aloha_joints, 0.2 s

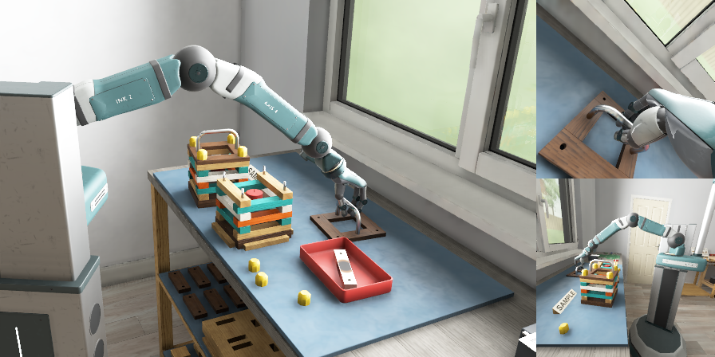R joints 69 64 65 14 -1, 335 -680 63, -1 0 -100, 37 -93 0, 5, tips 15 37 125, 24 56 125, 6 57 126. Torso joints 663. Base. Camera -1036 -507 714, 92 3 -38, 4 -100 3
[1.206, 1.110, 1.137, 0.251, -0.023, 0.05, 0.015, 0.037, 0.125, 0.024, 0.056, 0.125, 0.006, 0.057, 0.126, 0.663, 0.000, 0.000, 0.000]

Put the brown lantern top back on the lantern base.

[1.206, 1.103, 1.143, 0.252, -0.023, 0.05, 0.015, 0.037, 0.125, 0.024, 0.057, 0.126, 0.006, 0.057, 0.126, 0.663, 0.000, 0.000, 0.000]
